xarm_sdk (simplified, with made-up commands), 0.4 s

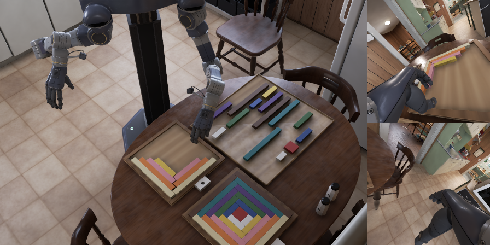R 332 -401 264, 0 0 -100, 88 -48 0, 96, tips 15 -12 123, 21 106 124, 4 106 125, -13 107 122, -28 104 102. L 534 117 72, 20 -20 -96, -80 53 -28, 32, tips 15 -23 124, 24 -70 126, 7 -70 125, -10 -41 66, -21 -39 59. Base. Camera 1575 -97 1434, -64 10 -76, 21 98 -5
right.set_servo_cartesian([331.5, -400.7, 263.7, -179.9, -0.1, 61.5])
right.set_gripper_position(850)
right.move_thumb(14.9, -12.0, 123.1)
right.move_index(21.1, 105.6, 124.2)
right.move_middle(3.9, 106.3, 125.3)
right.move_ring(-12.5, 106.7, 121.6)
right.move_little(-28.1, 104.4, 102.2)
left.set_servo_cartesian([533.8, 117.2, 72.0, -164.0, -3.5, -124.3])
left.set_gripper_position(281)
left.move_thumb(14.9, -23.4, 124.3)
left.move_index(23.7, -70.3, 125.6)
left.move_middle(6.8, -70.0, 125.4)
left.move_ring(-9.7, -40.6, 65.9)
left.move_little(-21.4, -39.0, 59.2)
base.move(0.0, 0.0, 0.0)

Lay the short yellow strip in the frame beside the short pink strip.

right.set_servo_cartesian([331.7, -400.8, 263.7, -179.9, 0.0, 61.5])
left.set_servo_cartesian([485.4, 207.3, 69.8, -167.9, -4.1, -110.7])
left.move_thumb(15.0, -23.2, 124.3)
left.move_middle(6.8, -70.1, 125.4)
left.move_ring(-9.8, -40.5, 65.7)
left.move_little(-20.9, -39.0, 59.1)
base.move(0.0, -0.1, 0.0)
